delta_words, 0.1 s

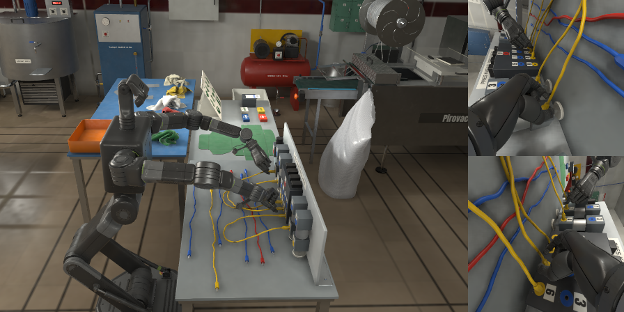R 222 1131 1577, 65 76 3, -4 0 100, 12, tips 15 27 124, 15 67 125, 6 43 74, -10 41 65, -22 40 59. L 210 1117 1895, 65 76 3, -4 0 100, 13, tips 15 -27 124, 15 -66 125, 6 -44 74, -10 -41 65, -22 -39 60. Base. Camera 1181, 1 48 88, 100 -3 0

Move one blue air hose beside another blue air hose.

R up 1 close 1t500500500i499500500m500500500r500500501l500500500 L up 1 near 1 close 1t500500500i500500500m500500500r500501501l501500499 B500500500
